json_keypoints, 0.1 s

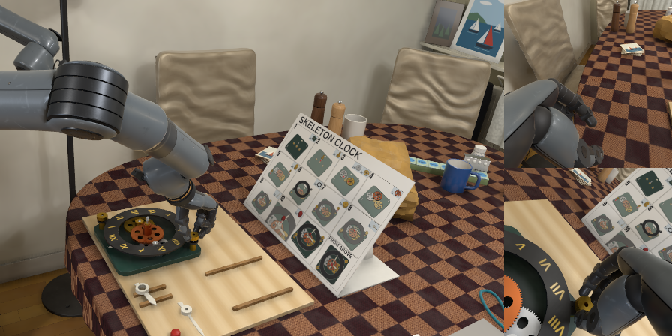R 543 -273 70, 1 -2 -100, 98 19 0, 16, tips 16 30 123, 25 64 124, 6 62 124, -13 43 58. L 496 167 175, 18 -51 -84, -87 -48 10, 13, tips 16 -26 123, 25 -67 125, 6 -43 74, -13 -40 67. Base. Camera -12 -1092 736, 59 68 -44, 79 -61 11
{"right": {"points": [541.9, -271.1, 189.7, 525.1, -276.4, 69.7, 560.5, -269.5, 69.8], "thumb": [16.3, 30.3, 123.2], "index": [25.0, 63.7, 124.4], "middle": [5.6, 62.1, 124.3], "ring": [-13.5, 42.6, 58.0]}, "left": {"points": [473.7, 227.9, 276.4, 481.4, 159.3, 176.9, 510.1, 175.2, 173.6], "thumb": [16.3, -25.6, 123.4], "index": [25.3, -66.9, 125.0], "middle": [5.6, -43.3, 74.4], "ring": [-13.1, -40.3, 66.7]}, "base": [0.0, 0.0, 0.000]}

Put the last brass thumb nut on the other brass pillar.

{"right": {"points": [542.2, -270.0, 188.6, 532.1, -271.0, 68.6, 552.9, -273.0, 68.7], "thumb": [17.3, 42.3, 120.2], "index": [25.0, 57.7, 122.4], "middle": [5.6, 56.9, 122.5], "ring": [-13.5, 42.5, 56.9]}, "left": {"points": [473.6, 228.1, 276.1, 481.0, 159.3, 176.7, 510.2, 175.5, 173.3], "thumb": [16.4, -25.5, 123.5], "index": [24.7, -67.0, 125.0], "middle": [5.6, -43.3, 74.5], "ring": [-13.1, -40.3, 66.8]}, "base": [-0.2, 0.0, 0.000]}
